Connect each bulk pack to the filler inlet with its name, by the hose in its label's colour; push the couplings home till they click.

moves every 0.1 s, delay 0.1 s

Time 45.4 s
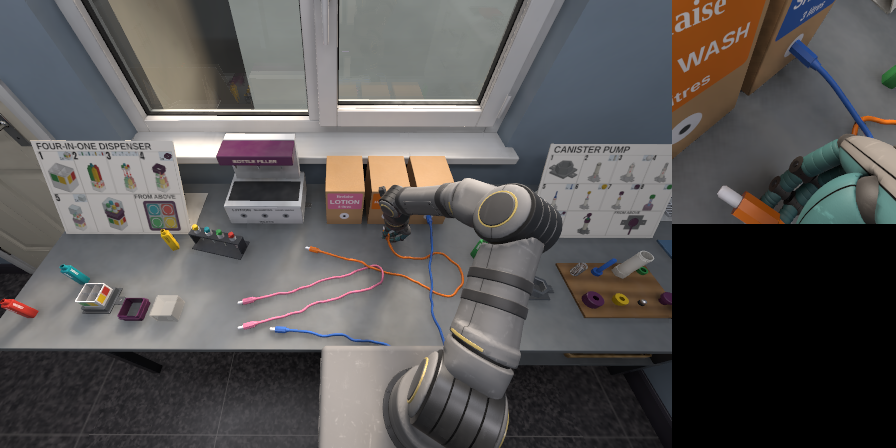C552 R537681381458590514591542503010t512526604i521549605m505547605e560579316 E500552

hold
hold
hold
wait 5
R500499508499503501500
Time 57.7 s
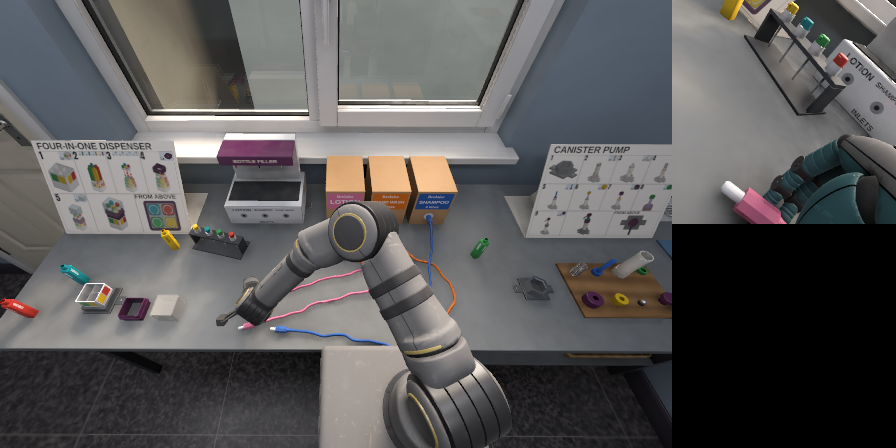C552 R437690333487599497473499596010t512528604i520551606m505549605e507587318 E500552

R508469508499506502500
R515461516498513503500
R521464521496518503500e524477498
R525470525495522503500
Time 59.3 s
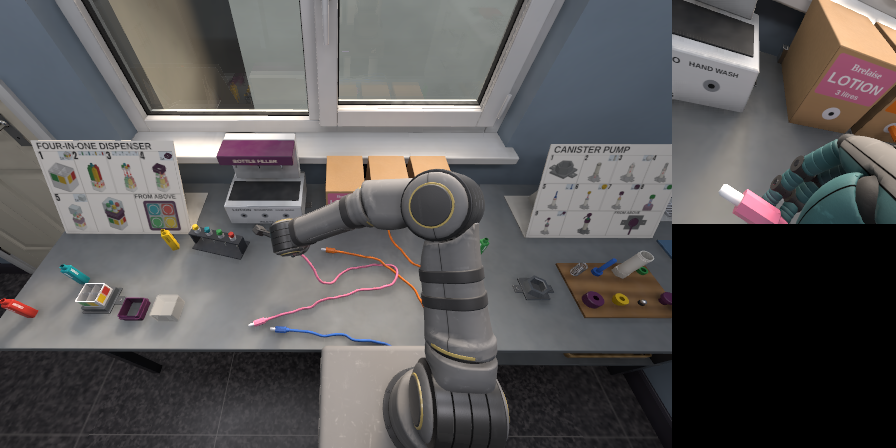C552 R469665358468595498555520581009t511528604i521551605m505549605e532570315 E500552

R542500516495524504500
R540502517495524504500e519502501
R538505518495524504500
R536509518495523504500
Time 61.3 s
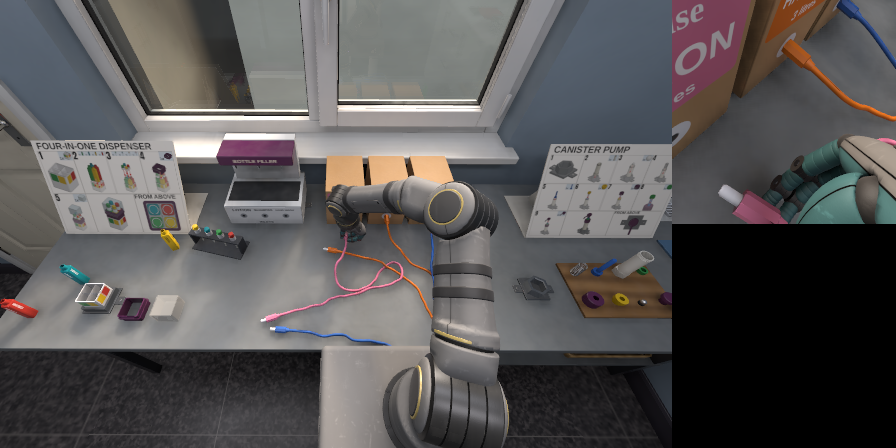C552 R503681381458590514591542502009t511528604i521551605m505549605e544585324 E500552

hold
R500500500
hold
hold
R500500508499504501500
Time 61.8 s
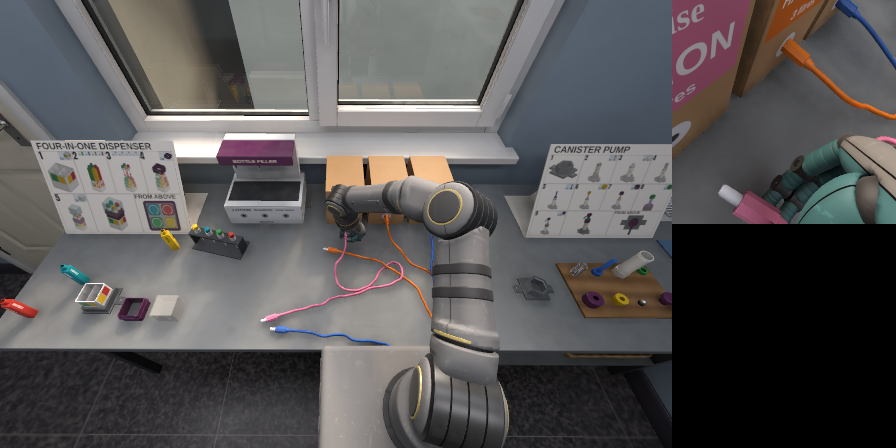C552 R503681381458590515591542501009t511528604i521551605m505549605e544585324 E500552

R500499516497507501500
R500500522496510502500
R500499522496510502500
R500500520
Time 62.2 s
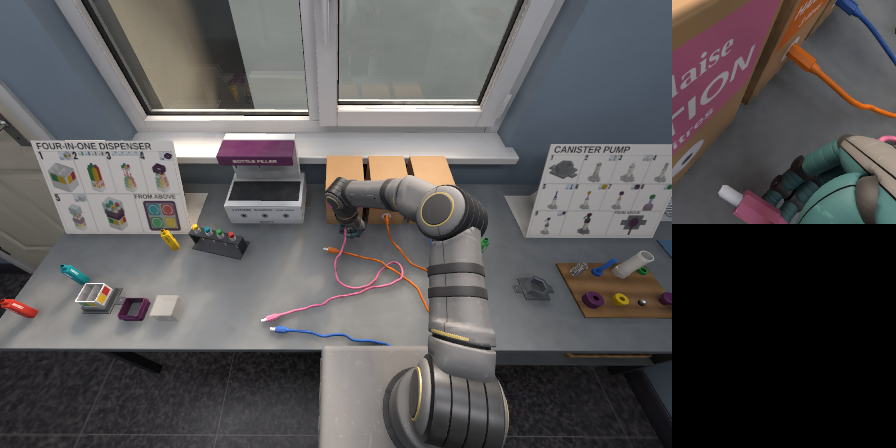C552 R502681387458590515590543491009t511528604i521551605m505549605e541590326 E500552

R500499517499504501500
R500500514
R500499511
R500500509
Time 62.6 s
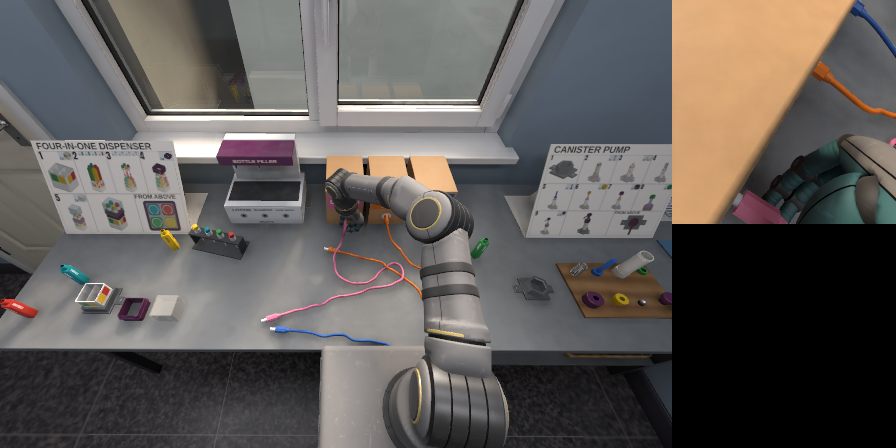C552 R502681392458589515589544487009t511528604i521551605m505549605e539594328 E500552

R501499508
R501499507500501500500
R500499508
R499498508500502500500
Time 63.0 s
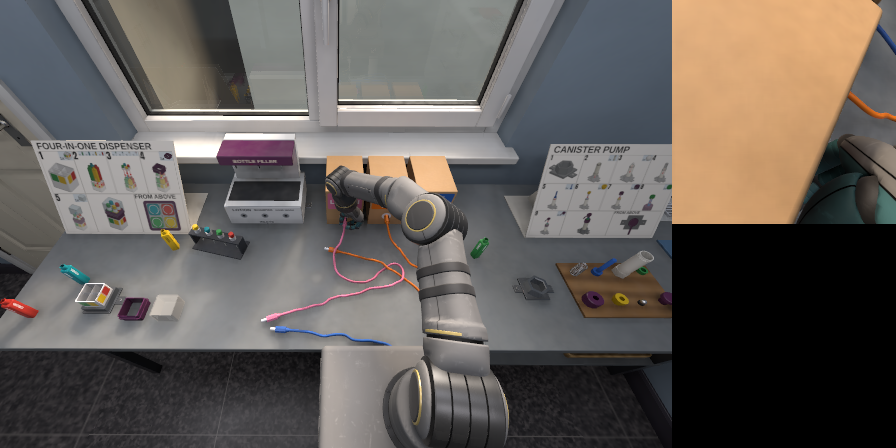C551 R502681394458590515589544486009t511528604i521551605m505550605e538596328 E500552

R499498509500502500500
R499498508499502501500
R499498508500502501500
R499498509500502501500
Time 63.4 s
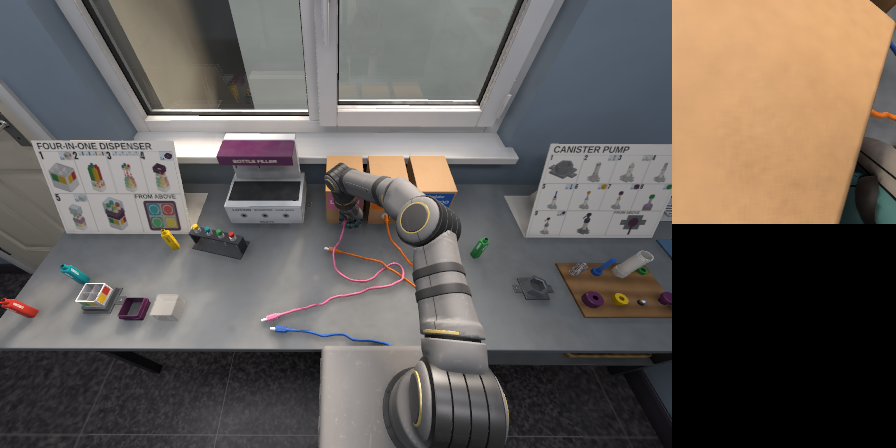C551 R502681396458590515588544484009t510529604i520551605m505550605e536598329 E500552

R499497510
R499498511500502500500
R499497511
R499498510
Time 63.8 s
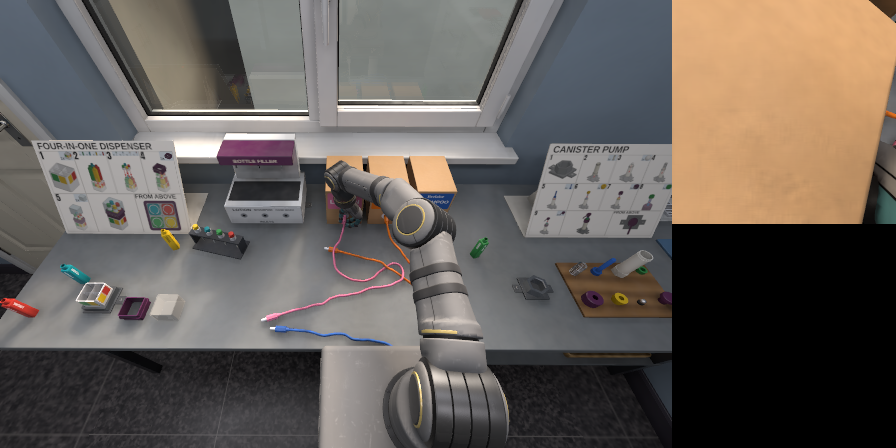C551 R501681397459590515588544481009t509530603i520552606m505552605e534600330 E500552

hold
R500499502502498501500
R502501499503497500500
R502501498503497500500
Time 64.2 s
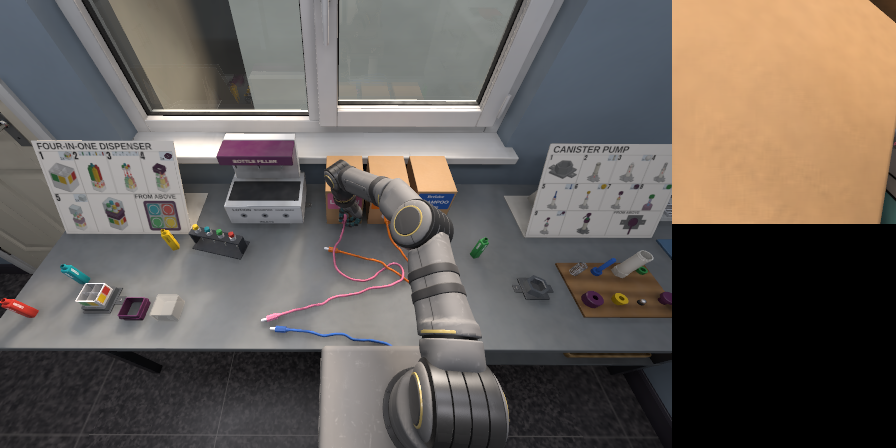C551 R502681397458590515588544482009t509530603i521552606m505552605e534600329 E500552

hold
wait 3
Rt505518493i497488496m499490496
R500500500t504507497i498496498m500498498
Rt503493501i500505500m500506500
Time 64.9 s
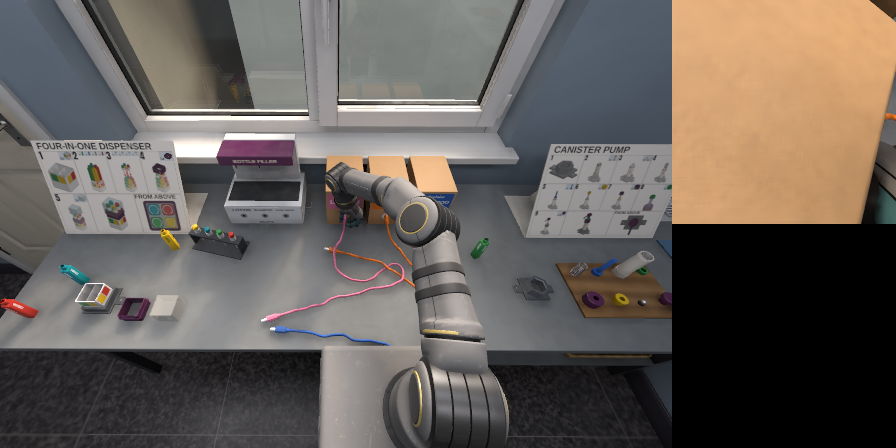C552 R502681397458589516588544484009t510530604i520552606m505551605e536598328 E500552

Rt503489501i500509500m500509500
Rt503488501i500509500m500510500
Rt501492500i500506500m500506500
Rt500497500i500502500m500502500
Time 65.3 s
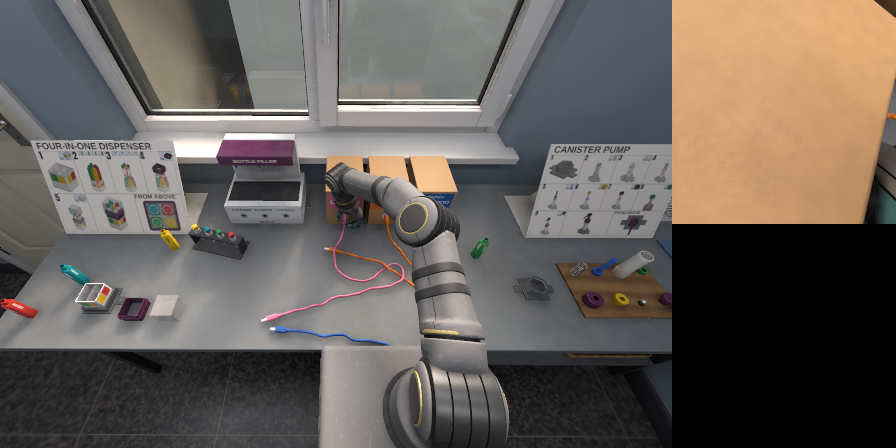C552 R502681397458589516588544484029t513519605i520560605m505560605e535598328 E500552

hold
Ri500499500
hold
R503494498
R506486493e512487497
R509481484
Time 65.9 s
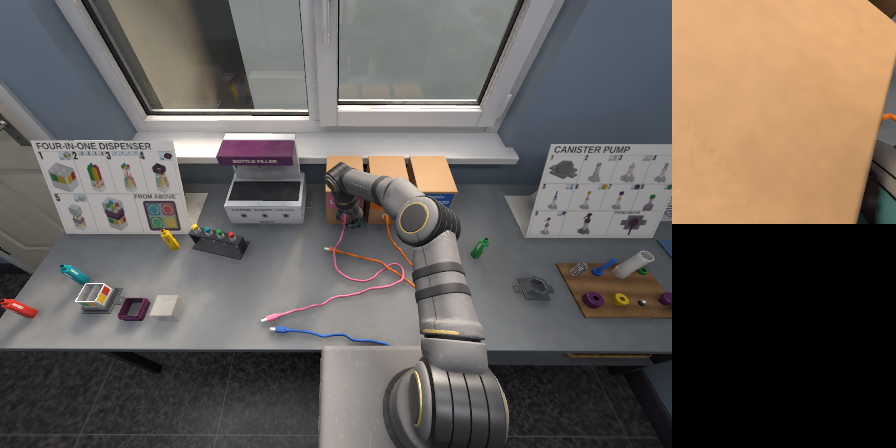C552 R502680396458589516588544484031t513518604i520561605m505561605e536598328 E500552

R509481473
R508485468
R506490470
R504494478
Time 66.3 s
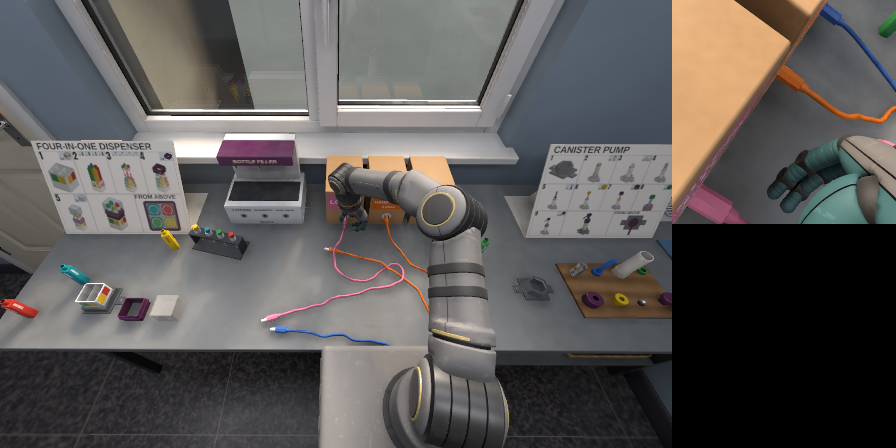C552 R505674387458589517588544484031t513518604i520561605m505561605e544586325 E500552

R502497488
hold
hold
hold
R500494497500493498500t500495500i500506500m500505500
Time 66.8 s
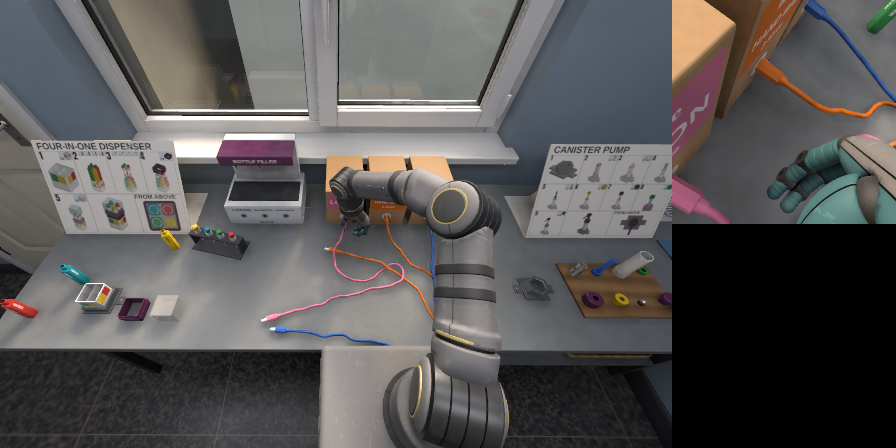C552 R505674384458589516588544484031t513518604i520561605m505561605e545584323 E500552

R501488494501486496500t500491500i500509500m500509500
R503483492502480494500m500508500e505484491
R505482492503478493500e506483490
R507484493503478493500
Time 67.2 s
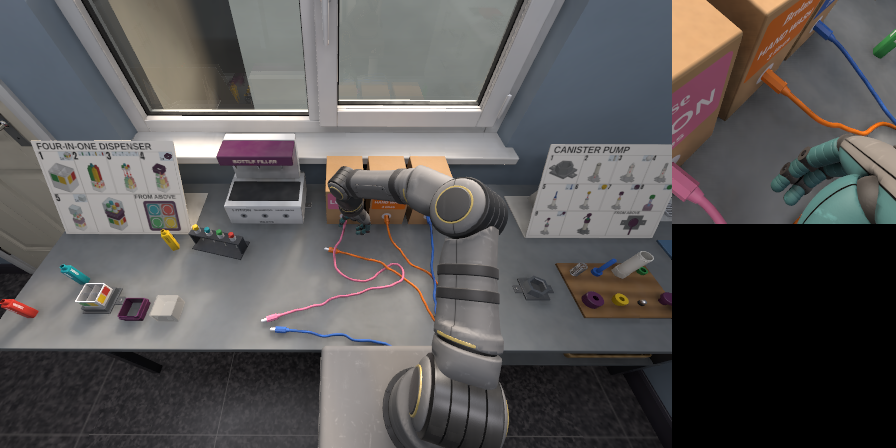C552 R506669381461591511592539502047t513510605i520569606m505569605e546580321 E500552

R509486494503478493500
R512488495503478493500
R515489496503477493500
R518491498502477493500
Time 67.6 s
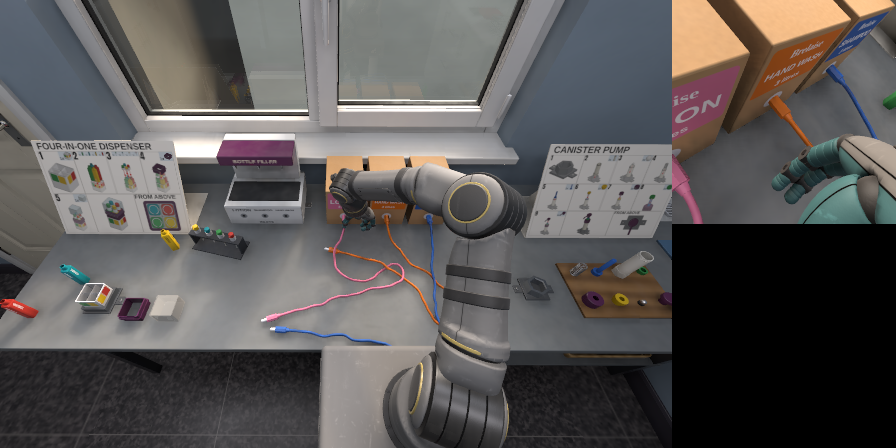C552 R509665380466594505592532525048t513509604i520569605m505570605e547575318 E500552

R519493499502478493500
R521495500502478493500e512490488
R522495500503478493500e513491488
R523496500503477493500
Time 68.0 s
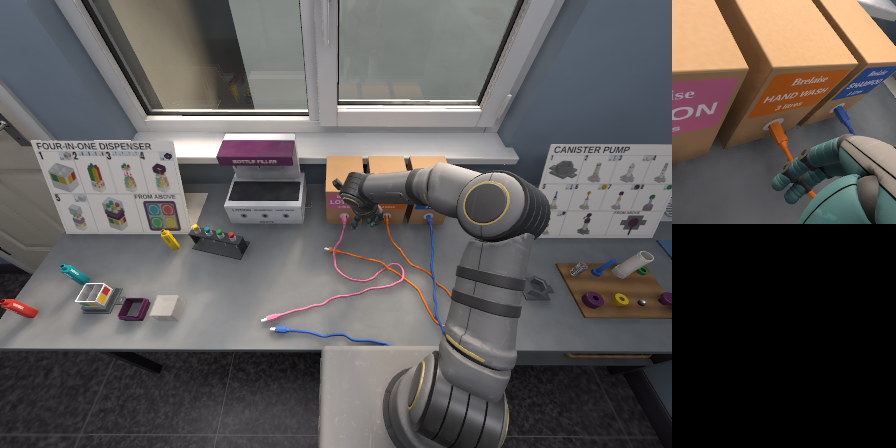C552 R516663379473596500584524549048t513509604i520569605m505570605e550570314 E500552

R523495501503478493500
R523496500503478493500
R523496501503478493500
R523496500503477493500
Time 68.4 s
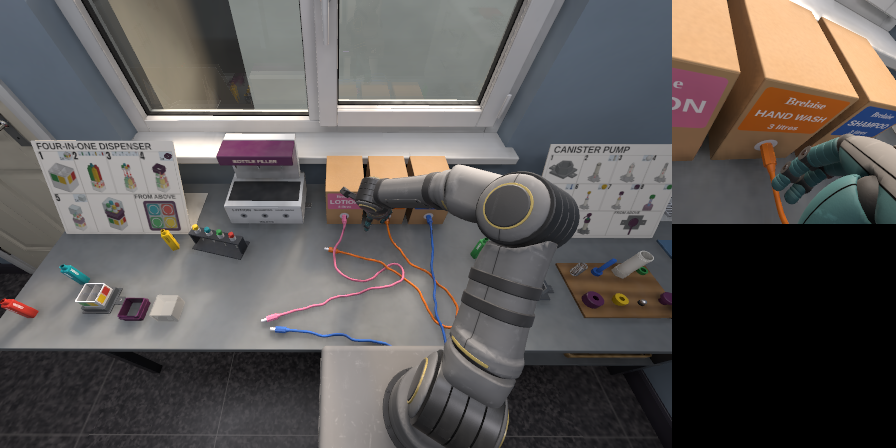C552 R525661379483598497567514573048t513509604i520569605m505570605e555566308 E500552

R523496500503477493500
R523496500503478493500
R522496500503478494500e511494486
R522496500502478494500
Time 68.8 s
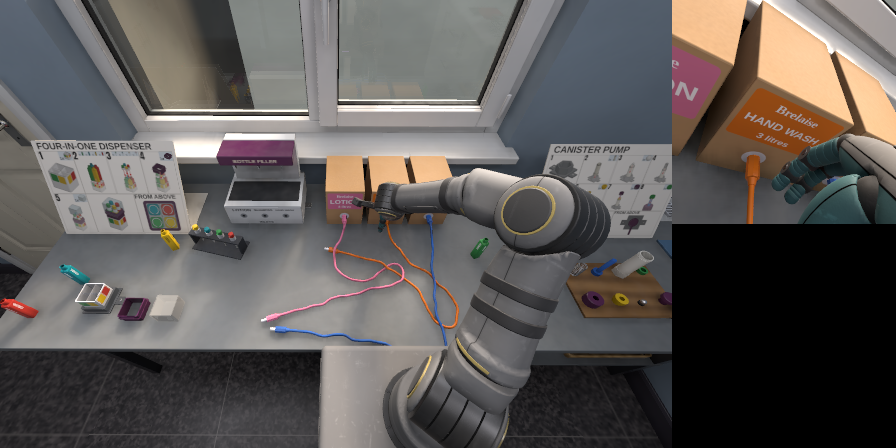C552 R532660379491600497549507587048t513509604i520569605m505570605e557564305 E500552

R522496500502478494500
R519497500502482494500
R515497500502486495500
hold
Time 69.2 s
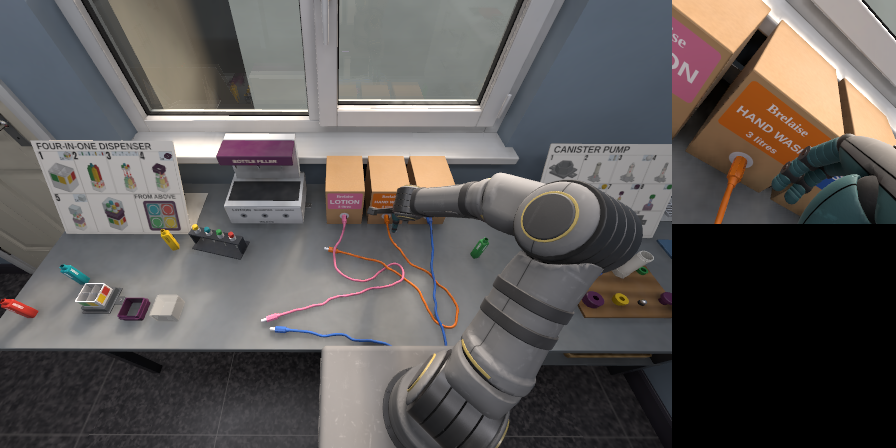C552 R539659380498600498527502596048t513509604i520569605m505570605e560562300 E500552

R504499500
R501500500500499500500
hold
hold
hold
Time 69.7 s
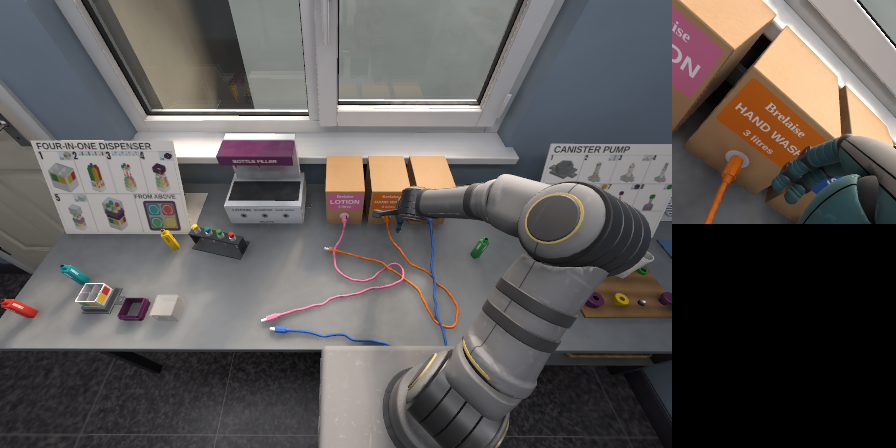C552 R540659379500600499522501597048t513509604i520569605m505570605e561561299 E500552

B500504500
B500511500
B500520500
B499529500
B499537500
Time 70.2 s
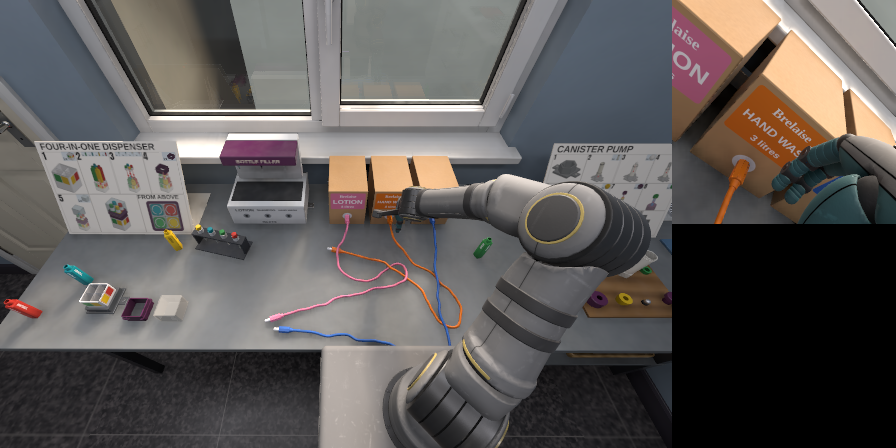C552 R540659380500600499523501597048t513509604i520569605m505570605e560561299 E500552

B499544500
B500551500
B499557500
B499562500
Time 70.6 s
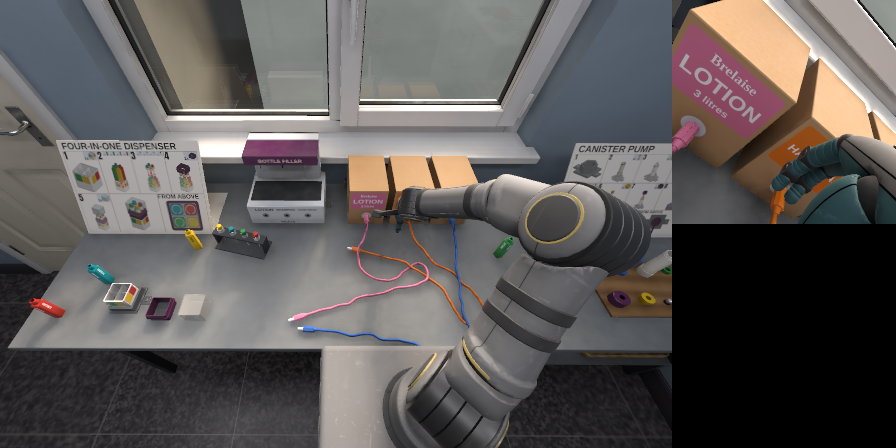C552 R540659380500600499523501597048t513509604i520569605m505570605e560561299 E500552

B499567500
B499571500
B498573500
B498574500
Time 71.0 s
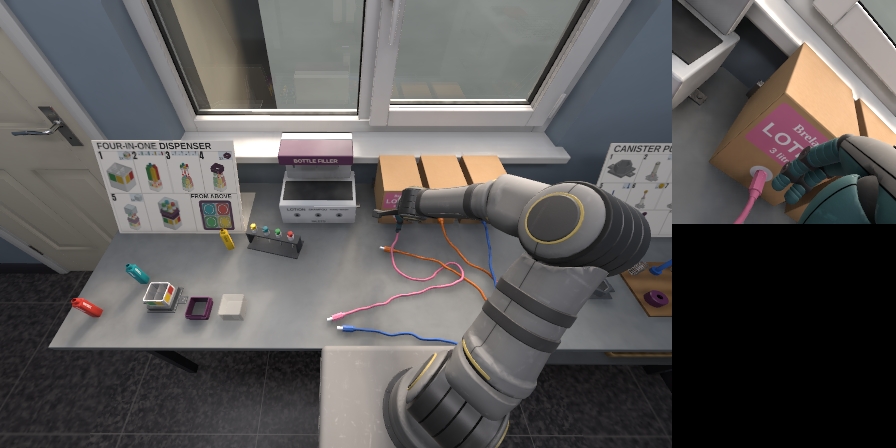C552 R540659379500600499523501597048t513509604i520569605m505570605e557561299 E500552

B499575500
B499576500
B499574500
B499572500
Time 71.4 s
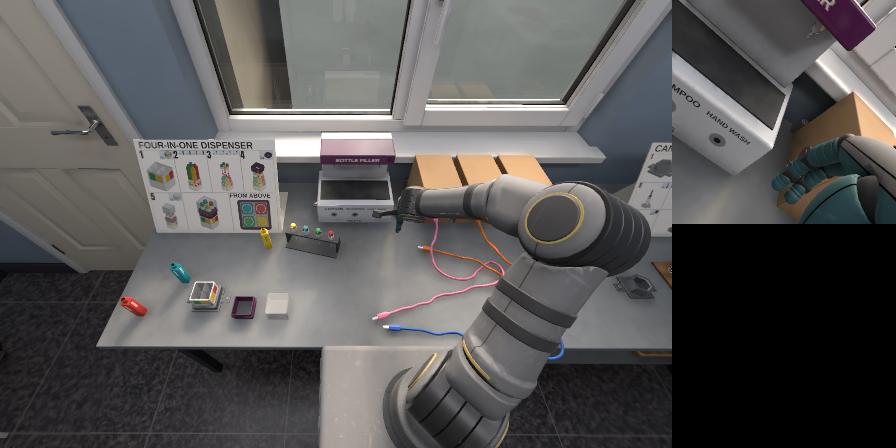C552 R540659379500600499523501597048t513509604i520569605m505570605e561561299 E500552

B499568500
B499564500
B499559500
B499553500
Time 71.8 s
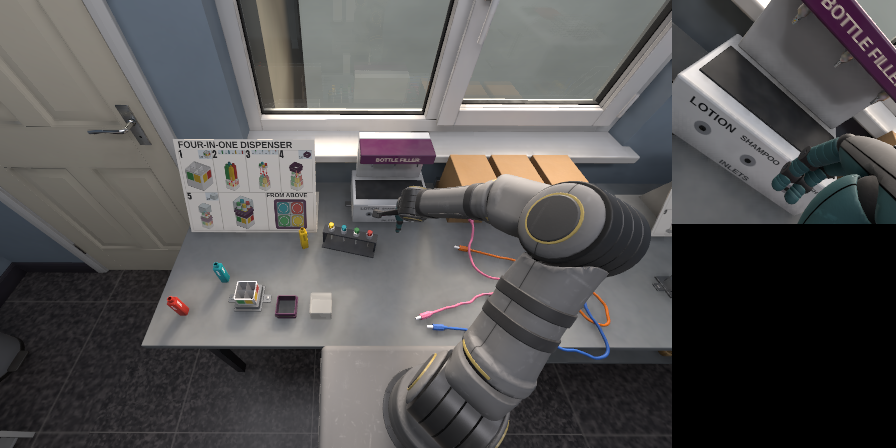C552 R540659379500600499523501597048t513509604i520569605m505570605e561561299 E500552

B499546500
B499539500
B499532500
B500524500
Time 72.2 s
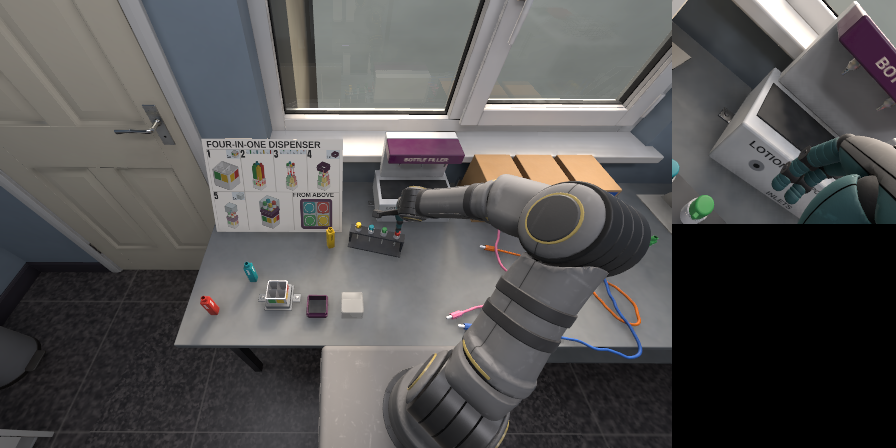C552 R540659380500600499523501597048t513509604i520569605m505570605e561561299 E500552

B500515500
hold
hold
hold
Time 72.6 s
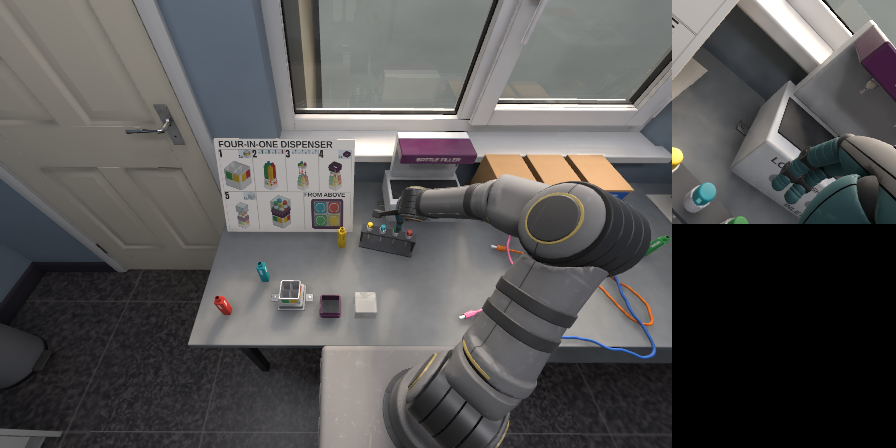C552 R541659379500600499523501597048t513509604i520569605m505570605e562561299 E500552

hold
hold
R494510505t500501500i500499500m500499500
R489521509
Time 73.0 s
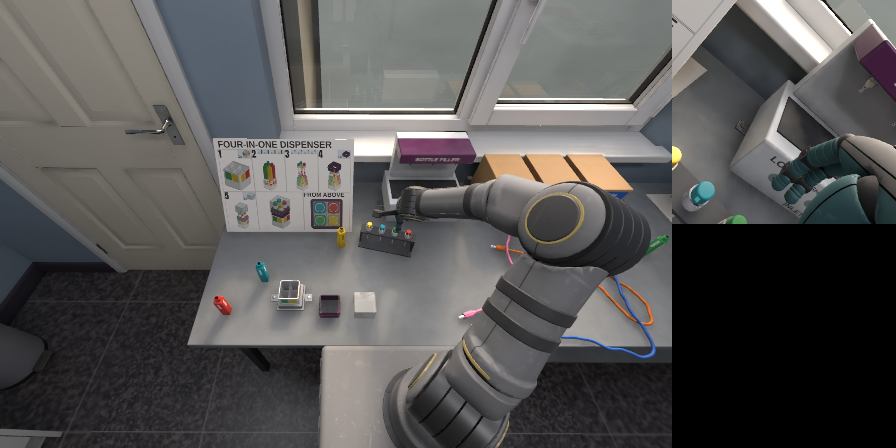C552 R540659380500600499523501597048t513509604i520569605m505570605e561561299 E500552

R487530511501501500500
R489532510
R493530506
R497528503
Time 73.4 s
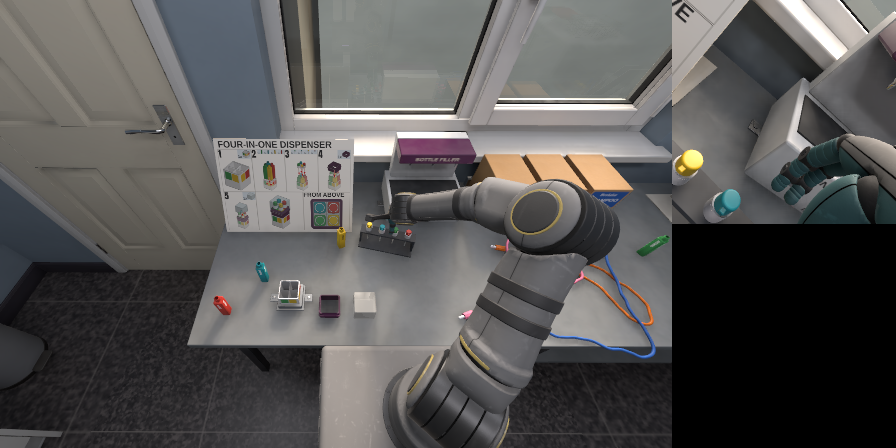C552 R537667382500600500523500597047t513510604i520569605m505569605e562567306 E500552

R500526501
R501523500
R500515500
R500508499
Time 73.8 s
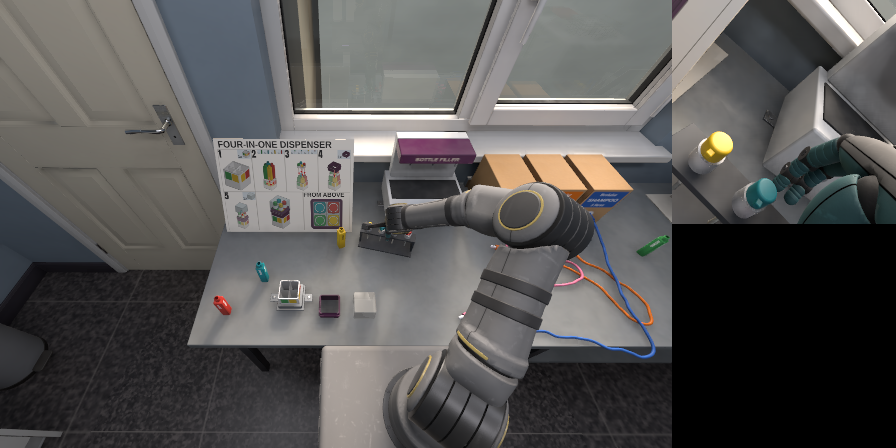C552 R536676383500600500523500597046t513510604i520569605m505569605e563574311 E500552

hold
hold
hold
Rt500503500i500497500m500497500
Rt500505500i500495500m500495500
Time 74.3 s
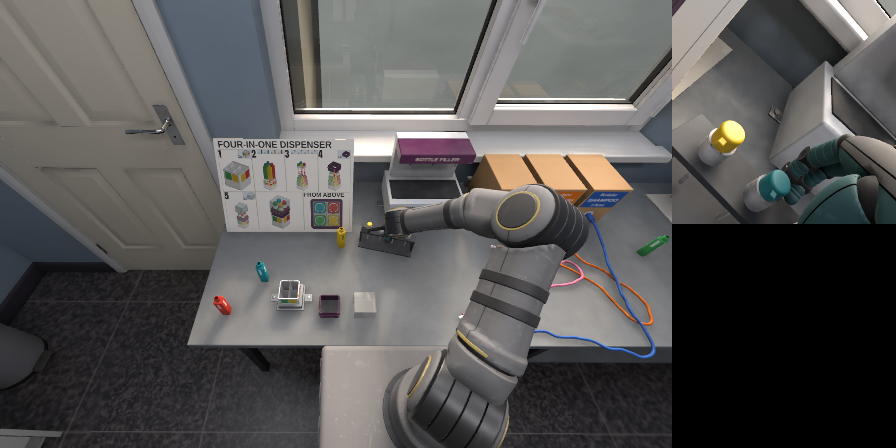C552 R536679383500600500523500597046t513510604i520569605m505569605e563575312 E500552

Ri500495500m500495500
Rt500505500i500495500m500495500
Rt500504500i500494500m500495500
Rt500504500i500494500m500495500
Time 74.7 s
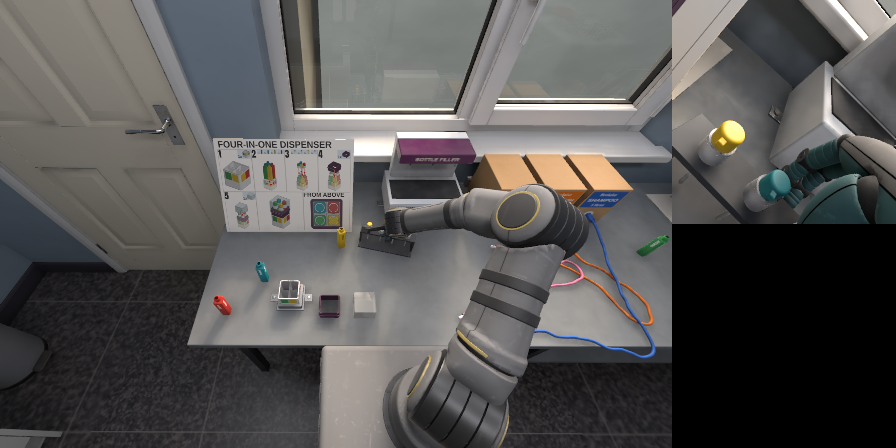C552 R536679383500600500523500597037t513514605i520563606m505564605e563575312 E500552

Rt499504500i500494500m500495500
Rt499504500i500499500m500495500
Rt500502499i499498499m500499499
Rt501506499i499496499m500498499
Rt501510497i499494498m500496498
Rt501511498
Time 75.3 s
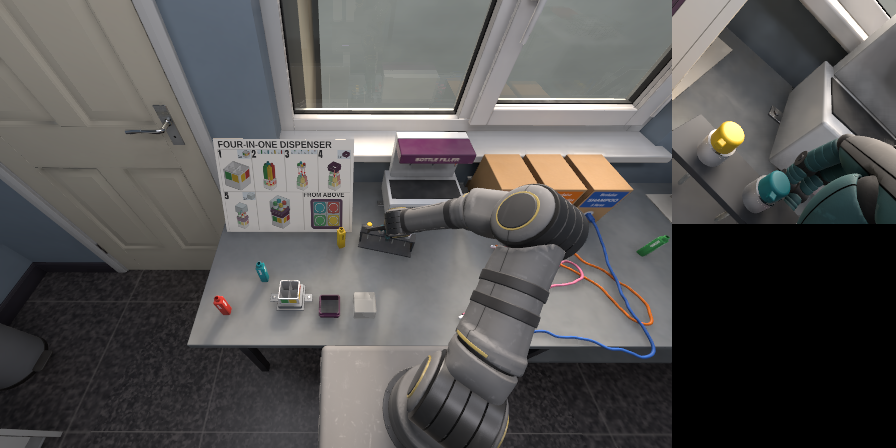C552 R536679383500600500523500597028t513518604i520558605m505559605e563575312 E500552

Ri500493499m500495499
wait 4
R499499499
hold
R498499498
R498499497
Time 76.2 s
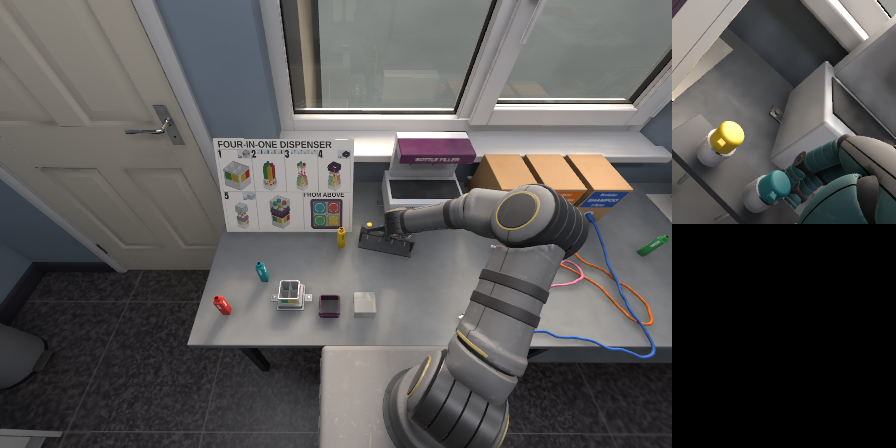C552 R535679383500600500523500597027t513518604i521558606m505558605e563575312 E500552

hold
hold
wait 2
R496499494
R491499488
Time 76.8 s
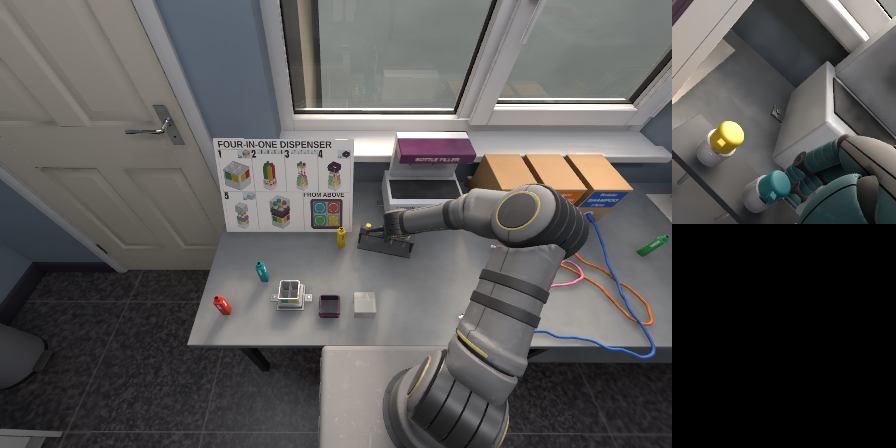C552 R535679382500600500523500597027t513518604i521558606m505558605e563575312 E500552

R487499483
R487499483
R491499488
hold
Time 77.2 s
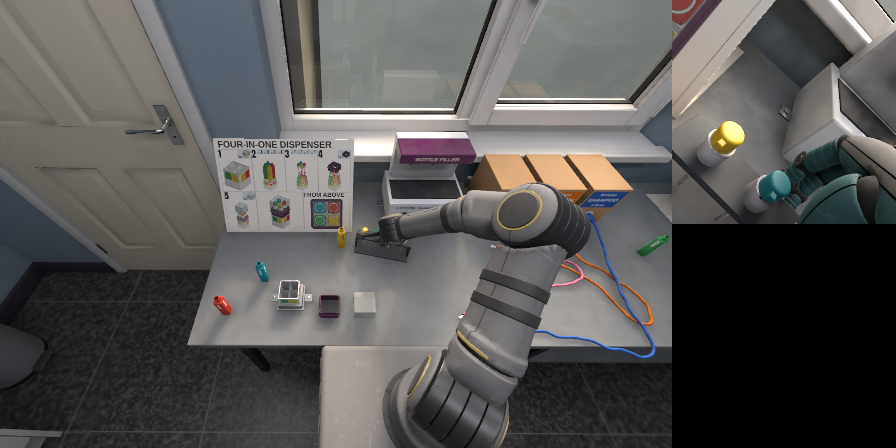C552 R531679377500600500523500597027t513518604i521558606m505558605e563574311 E500552

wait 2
Rt501508499i499496499m500496499
Rt500503500i500499500m500499500
Rt500499500i500501500m500501500
Rt500499500i500501500m500501500
Rt500498500i500502500m500502500
Rt500498500i500502500m500503500
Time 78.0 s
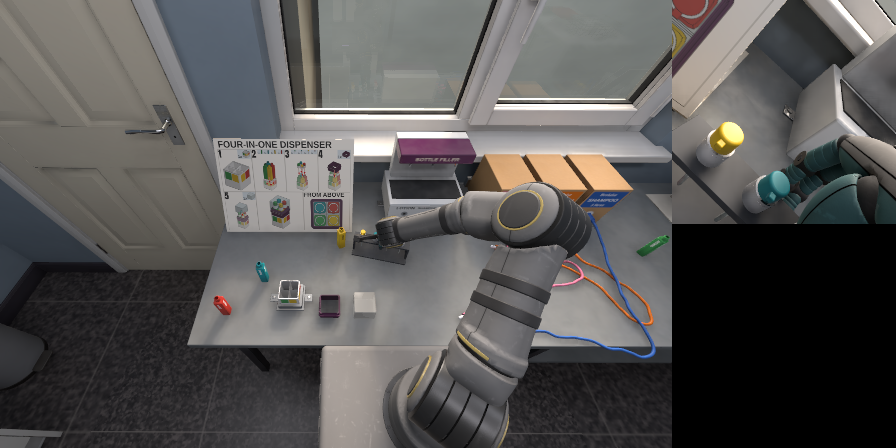C552 R530679376500600500523500597031t513516605i521560606m506560606e562573311 E500552

Rt500495500i500507500m500506500
Rt500493500i500509500m500508500
Rt500495500
hold
hold
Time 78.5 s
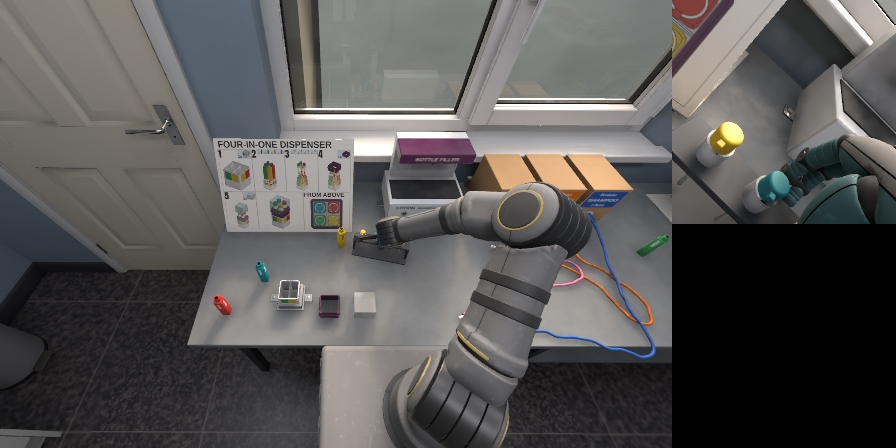C552 R530678376500600500523500597046t513510605i521569606m506569606e562573311 E500552

hold
hold
Ri499500500
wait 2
R500489500
R500478500
R500467500
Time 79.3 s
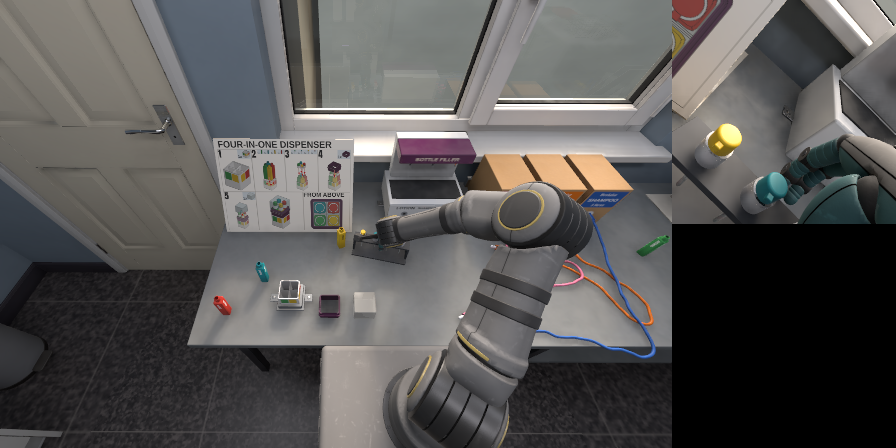C552 R530677376500600500523500597047t513510605i520569606m506569606e562573311 E500552

R500464500
R500468500
R500474501
R501485500
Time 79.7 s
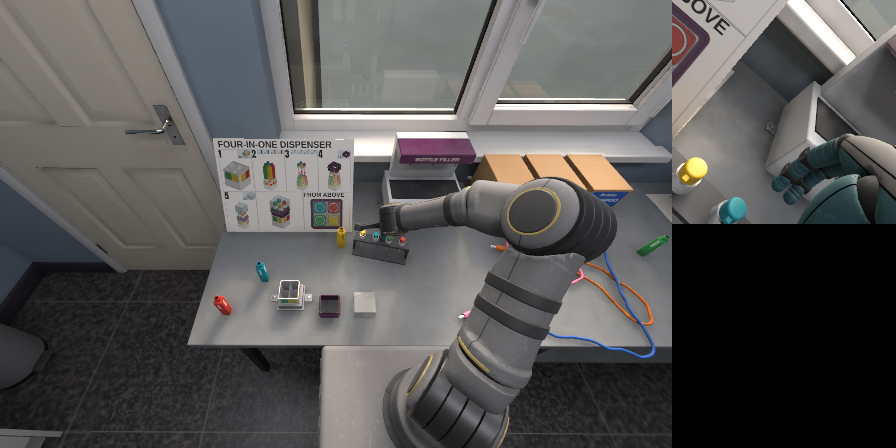C552 R530665376500600500523500597047t513510605i520569606m506569606e559563303 E500552

hold
R500498500
hold
hold
R516499498t500503500i500498500m500497500e508499493
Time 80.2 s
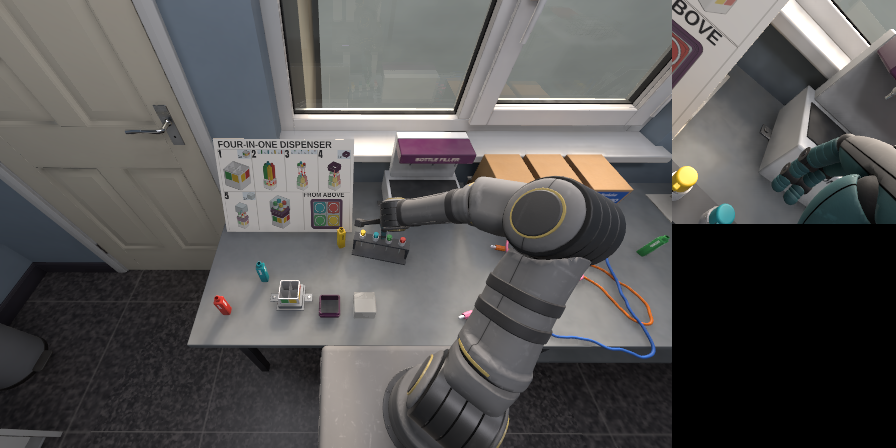C552 R530663376500600500523500597047t513510605i520569606m506569606e558562302 E500552

R533498496501500500500t500505500i500496500m500494500
R552497494502499500500t500505500i500495500
R562497493503499500500t500505500i500495500m500494500
R567499493504500500500t500504500i500495500
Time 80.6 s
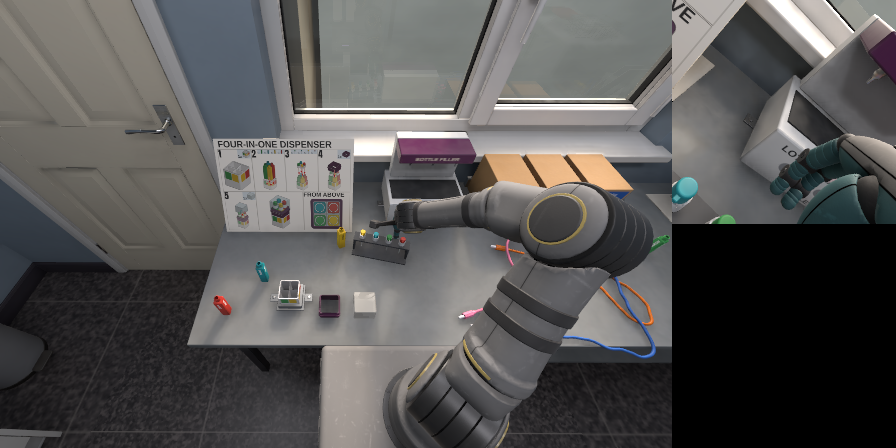C552 R541662375500600502523498597038t513514605i520565606m506564606e561561299 E500552

R569502494504500499500t500501499i500497499m500498499
R570505496504500499500t500505499i500495499m500497499
R570508498504500499500t500501500i500498500m500499500
R570511500504500500500t500504500i500497500m500498500
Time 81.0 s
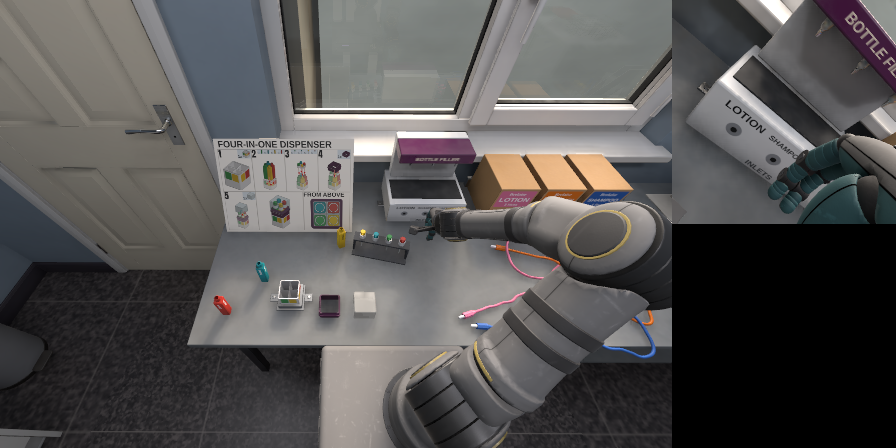C552 R565663374501600506523494597030t513518604i520560605m506560605e569561291 E500552

R569512502503500501500t500500501i500501500m500501500
R569514503502500502500
R569514504501500503500
R569514504500500503500
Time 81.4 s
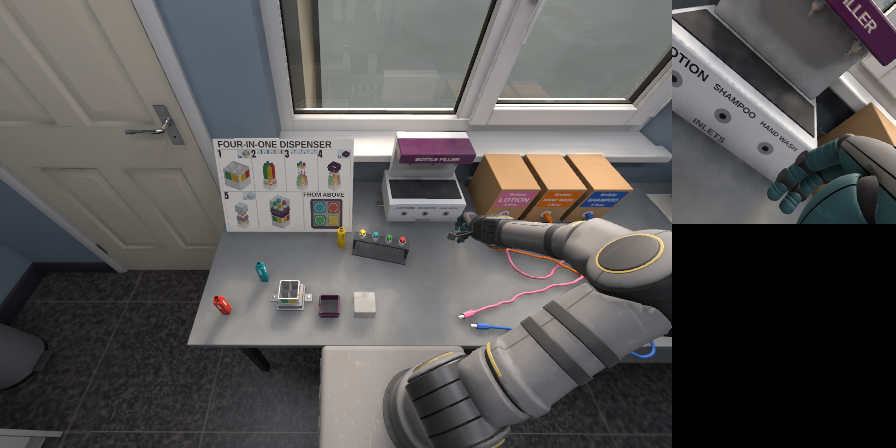C552 R588667374499600509522491597029t513518605i520560605m506560605e580568288 E500552

R569513504499499504500e505519520
R569513504498499505500e505524525
R569513504497500505500e508532525
R567513504497500505500e511540523
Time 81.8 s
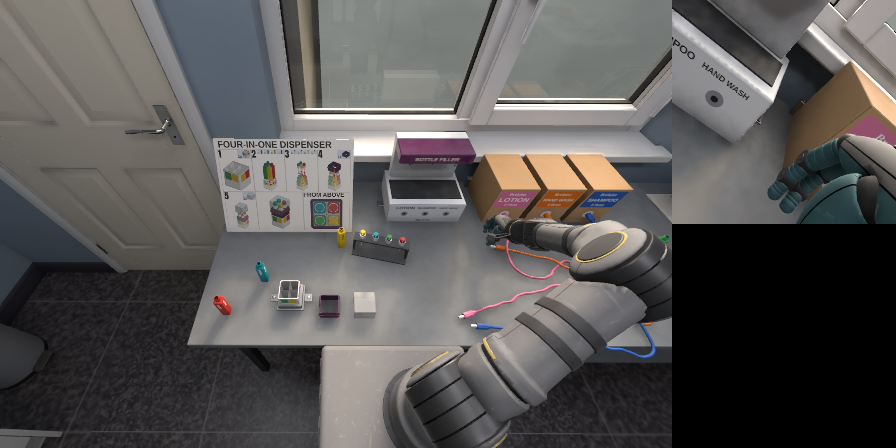C552 R614673376492599507522495597030t513518605i520560605m506560605e583578295 E500552

R563513504498500505500e511547520
R553511502499500504500e508545517
R539508502
R522503502
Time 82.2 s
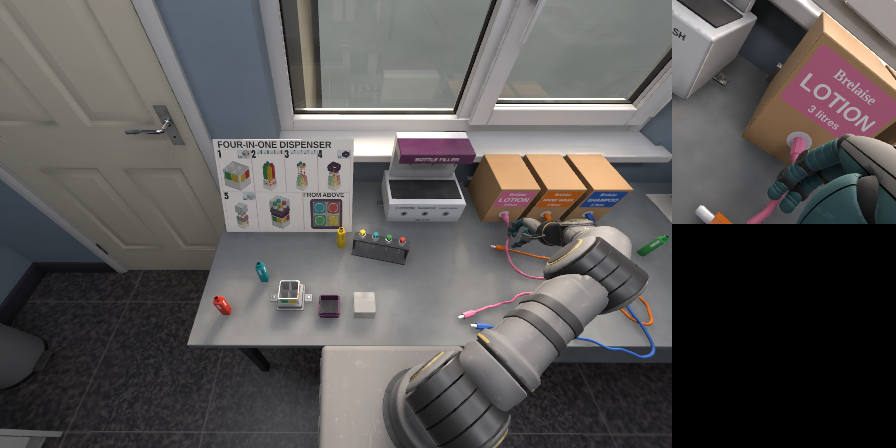C552 R631677377487599505522498598030t513518605i520560605m506560605e586590301 E500552

R510501502500500500500
R503499501
hold
hold
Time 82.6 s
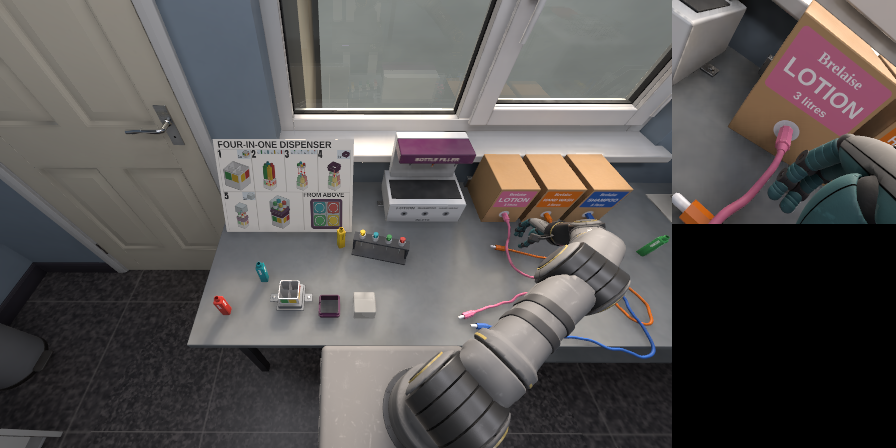C552 R635677377486599505522499598030t513518605i520560605m506560605e587596303 E500552

R502510498500501499500
R504521496500502499500
R504528495
R503526497
R500522498500501500500
